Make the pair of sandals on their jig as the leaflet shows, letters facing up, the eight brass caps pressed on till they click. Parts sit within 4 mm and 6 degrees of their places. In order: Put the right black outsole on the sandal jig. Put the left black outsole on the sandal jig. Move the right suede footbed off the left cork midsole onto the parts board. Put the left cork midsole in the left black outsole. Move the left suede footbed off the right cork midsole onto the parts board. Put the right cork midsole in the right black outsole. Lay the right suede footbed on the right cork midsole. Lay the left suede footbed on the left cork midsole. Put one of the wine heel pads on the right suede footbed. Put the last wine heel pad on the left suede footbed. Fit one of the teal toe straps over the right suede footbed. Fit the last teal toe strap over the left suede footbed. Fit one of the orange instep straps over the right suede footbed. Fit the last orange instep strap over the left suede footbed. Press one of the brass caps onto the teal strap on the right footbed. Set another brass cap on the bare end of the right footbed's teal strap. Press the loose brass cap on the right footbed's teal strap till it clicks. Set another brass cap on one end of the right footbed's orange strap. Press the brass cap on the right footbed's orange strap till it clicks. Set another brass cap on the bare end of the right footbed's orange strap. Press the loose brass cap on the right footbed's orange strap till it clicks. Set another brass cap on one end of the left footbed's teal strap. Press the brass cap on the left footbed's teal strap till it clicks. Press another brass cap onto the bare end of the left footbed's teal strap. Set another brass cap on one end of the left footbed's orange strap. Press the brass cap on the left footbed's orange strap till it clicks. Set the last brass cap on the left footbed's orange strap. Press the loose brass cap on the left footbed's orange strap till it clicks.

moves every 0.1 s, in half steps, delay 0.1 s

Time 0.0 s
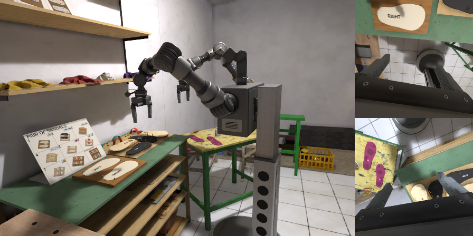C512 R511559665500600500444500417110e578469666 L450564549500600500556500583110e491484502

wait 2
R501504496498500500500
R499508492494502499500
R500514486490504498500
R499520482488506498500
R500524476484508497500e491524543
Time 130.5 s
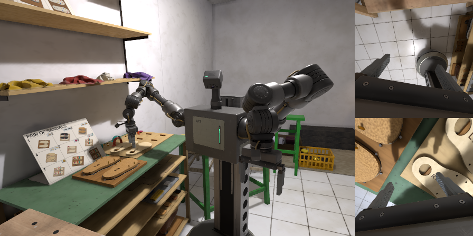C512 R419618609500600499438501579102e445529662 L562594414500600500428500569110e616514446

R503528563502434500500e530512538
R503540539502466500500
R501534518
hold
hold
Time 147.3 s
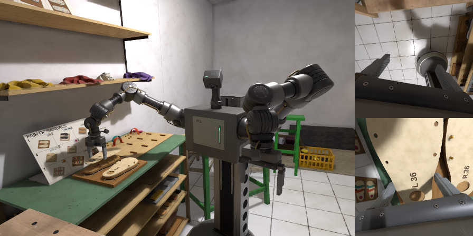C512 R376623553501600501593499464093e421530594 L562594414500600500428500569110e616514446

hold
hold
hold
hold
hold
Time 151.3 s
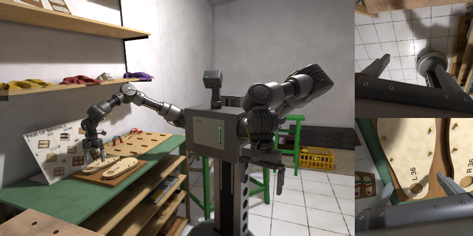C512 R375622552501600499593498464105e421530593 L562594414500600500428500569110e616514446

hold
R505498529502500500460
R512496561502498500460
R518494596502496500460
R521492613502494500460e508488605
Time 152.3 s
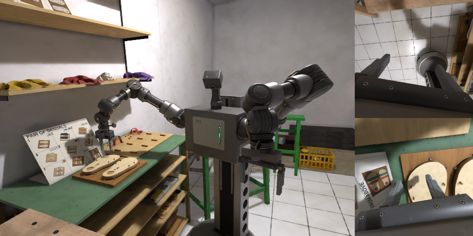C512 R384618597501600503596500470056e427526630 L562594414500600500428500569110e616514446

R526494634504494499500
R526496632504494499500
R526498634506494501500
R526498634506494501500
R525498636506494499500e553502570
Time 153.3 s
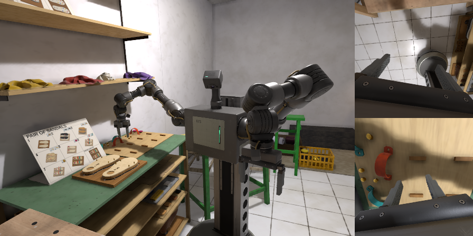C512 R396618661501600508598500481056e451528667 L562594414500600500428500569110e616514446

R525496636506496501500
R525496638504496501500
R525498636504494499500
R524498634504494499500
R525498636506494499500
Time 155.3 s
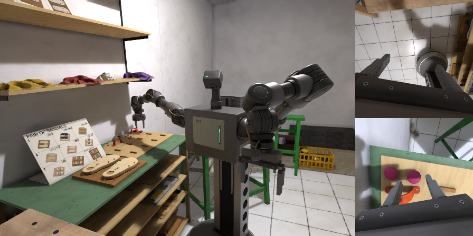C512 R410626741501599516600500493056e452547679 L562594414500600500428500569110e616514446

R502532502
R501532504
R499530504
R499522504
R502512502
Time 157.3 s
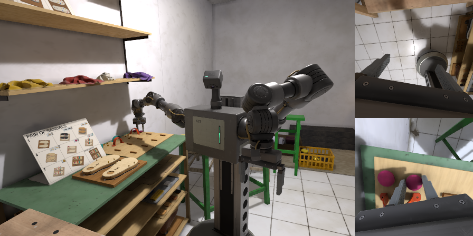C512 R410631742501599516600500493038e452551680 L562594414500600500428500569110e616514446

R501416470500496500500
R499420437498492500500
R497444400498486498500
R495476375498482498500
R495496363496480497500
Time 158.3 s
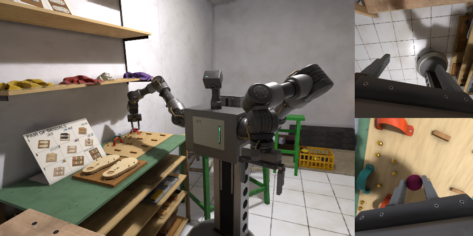C512 R409617691500599514598497518038e466523673 L562594414500600500428500569110e616514446

R496502361496482499500e489482480
R496502361494482499500
R496502361494482497500
R494502359494480497500
R494502359496480497500
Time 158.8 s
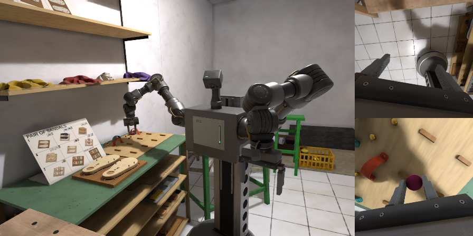C512 R408617657499599512594497534038e461519667 L562594414500600500428500569110e616514446

R496502361496482497500
R496502359494482497500
R494502359494482499500e442498445
R494502361494480499500e443494433
R494502359494480499500
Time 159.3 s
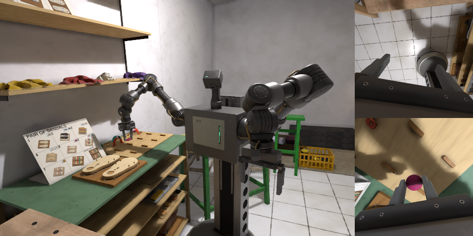C512 R407617620499600510586496551038e448518655 L562594414500600500428500569110e616514446

R496502357494480497500
R496502359494482497500
R494504359494482499500
R494506359494482499500e453500398
R494508359494482499500e450516404
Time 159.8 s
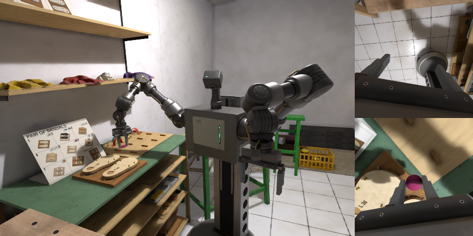C512 R406618590499600507578497563038e435516631 L562594414500600500428500569110e616514446

R494510359494482499500e449530408
R494510359494482499500e448544412
R494510361494482499500e455544407
R493510363494482499500e462544402
R493510363494480499500e476534392
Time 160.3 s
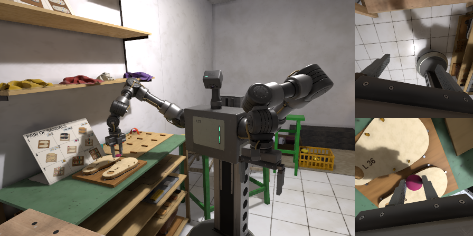C512 R405620555499600504567498575038e424525607 L562594414500600500428500569110e616514446

R495512367494482499500e484534394
R495512375494484499500e487540400
R495512400496486499500e481558424
R495512424496490499500e475570447
R497508459e480552472
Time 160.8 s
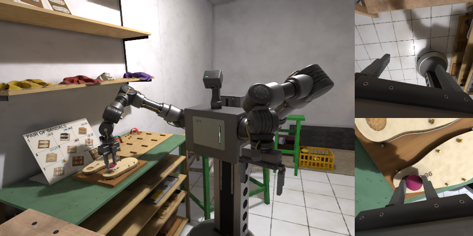C512 R404623528500600501556500583038e420536585 L562594414500600500428500569110e616514446

Re492522490
hold
hold
hold
R498510500
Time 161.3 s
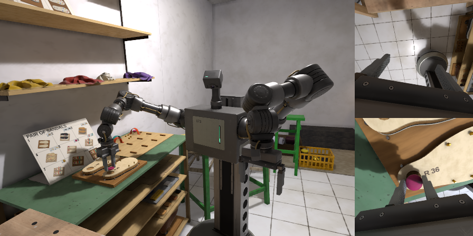C512 R404624526500600500556500583038e419539584 L562594414500600500428500569110e616514446

R500520500
R500526500e498508498
R500524502e498506500
R498514502498498500500e498504502
R495506503500498498512e497504504
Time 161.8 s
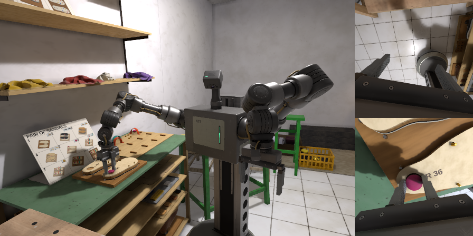C512 R404629526500600500556500583038e418541584 L562594414500600500428500569110e616514446

Re500500502
R498500502500500500500
hold
R500500500
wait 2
R500484500
R500470500500500500506
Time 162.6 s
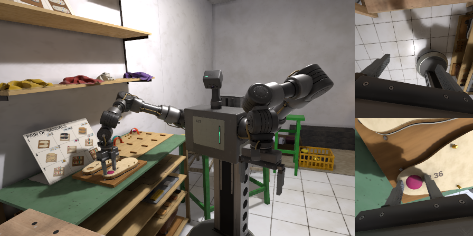C512 R404629526500600500555500583050e418541584 L562594414500600500428500569110e616514446

R500462500
R502466502
R500478500
hold
R500498500
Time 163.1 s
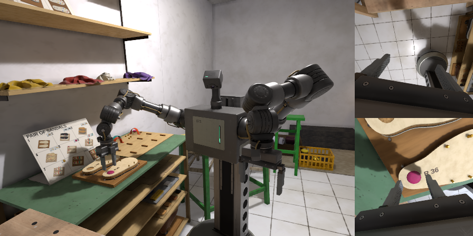C512 R403621526500600500555500583056e420537584 L562594414500600500428500569110e616514446

hold
hold
hold
hold
B500500495
B500500481
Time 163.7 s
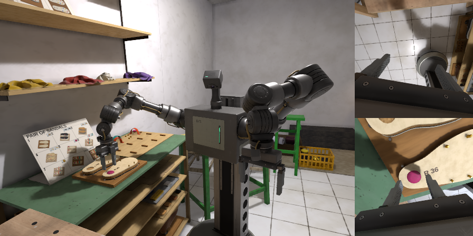C512 R403621527500600500555500583056e420537585 L562594414500600500428500570110e616514445

R500500502 L498500502 B500500463
R497502506 B500500450
B500500448
L498498502 B500500458
B500500477
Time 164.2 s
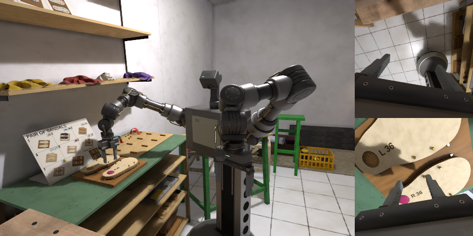C512 R398622554500600500568500573056e423537608 L536593417500600500440500580110e595514439

R503496494
R503496492 L507502495
hold
hold
hold
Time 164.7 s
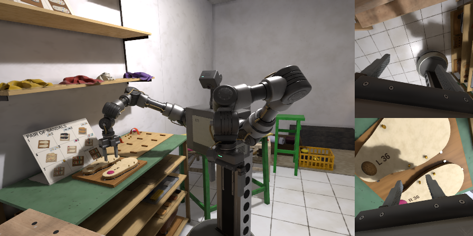C512 R398621554500600500569500573056e424537609 L535594416500600500441500581110e594514438

hold
hold
R501498504
R499496528502502500500e506486521
R500494561502504500500e508480546
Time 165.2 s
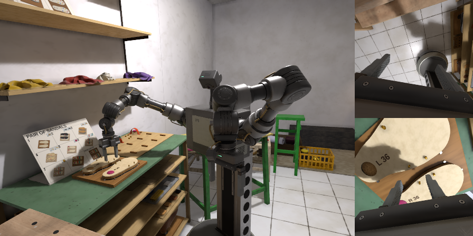C512 R398621558500600501569500572056e424536610 L535594416500600500441500581110e594514438

R500492593504508501500e512478573
R500490618506510503500e517474590
R498488630506510503500e522478597
R499488634506510501500e528480598
R499490634506512501500e532484595
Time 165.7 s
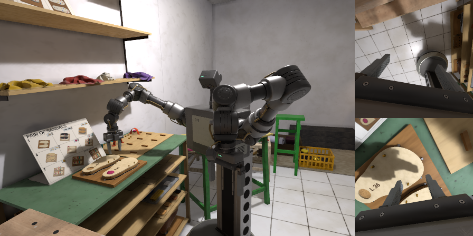C512 R398619584498600504574498567056e429531632 L535594416500600500441500581110e594514438

R499490634508512501500e537482590
R499492636508510503500e543480582
R499494636508510503500e546482577
R501496636508510503500e549482571
R499498636508512503500e545490569
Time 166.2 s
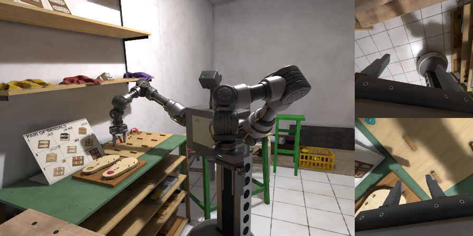C512 R397617617497600509580497560056e439527653 L535594416500600500441500581110e594514438

R499498636508512503500e546488561
R499498636508512503500e545494558
R499498638508510503500e545502558
R499498636508510503500e542496548
R497498637508510503500e542494540
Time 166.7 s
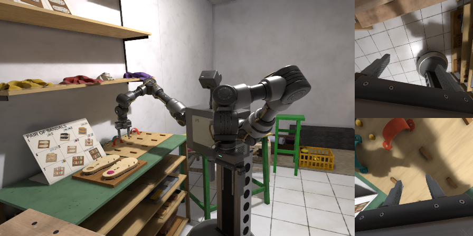C512 R397617650496599514585496552056e450526668 L535594416500600500441500581110e594514438

R496496639508512503500
R499496636508512503500
R499496638507510505500
R499496638507510505500
R498496640509512506500
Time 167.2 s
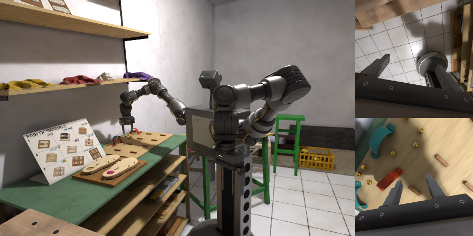C512 R397617683494598519590497544056e459528678 L535594416500600500441500581110e594514438

R497496637509512506500
R497498637507510505500
R498496640507510505500
R498496640507510505500
R499496638507512505500
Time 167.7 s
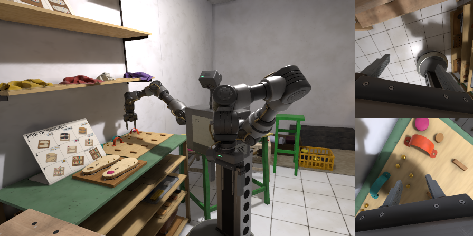C512 R396617716493597524594498535056e459533682 L535594416500600500441500581110e594514438

R497498635507510505500
R496506627509510506500
R498516615507508505500
R498534581506506503500
R498542546
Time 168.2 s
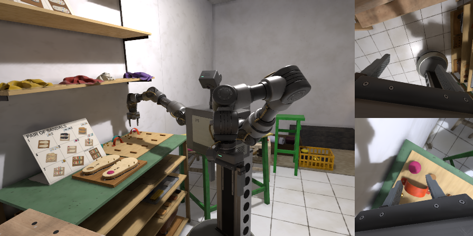C512 R396621744492595528596500528056e452547683 L535594417500600500441500581110e594514438

R497532518
hold
hold
hold
hold
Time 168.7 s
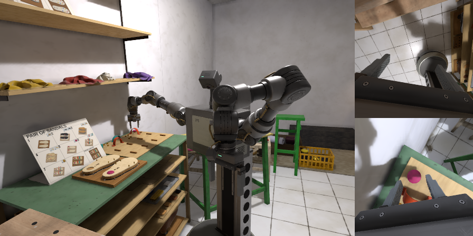C512 R396625747491595530596500528056e451551684 L535594416500600500441500581110e594514438

hold
hold
hold
R498500500
R498500502
hold
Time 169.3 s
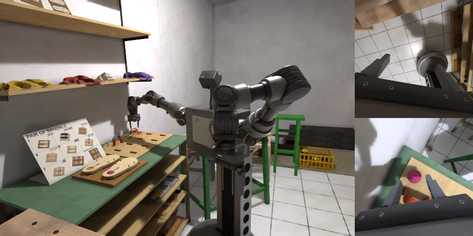C512 R396625747491595530596500528056e450551684 L535594416500600500441500581110e594514438

hold
hold
R502510502
R501520504
R499530508
R496532510
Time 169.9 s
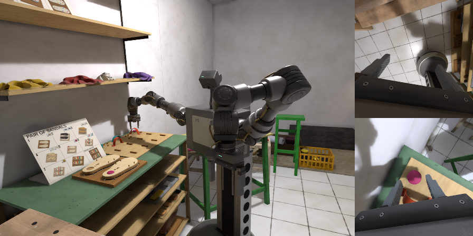C512 R396628747491595530596500528056e450554684 L535594416500600500441500581110e594514438

R497530508
R499522506
R501512504
hold
hold
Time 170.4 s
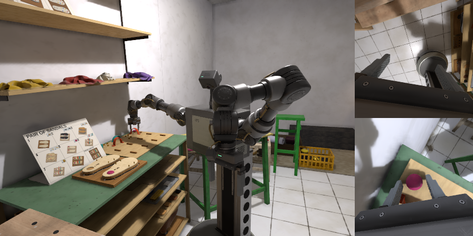C512 R395634749491595530596500528056e449558684 L535594416500600500441500581110e594514438

R500498500500500500460
R500500500500500500460
R500500500500500500460
R500500500500500500460
R500498500500500500461
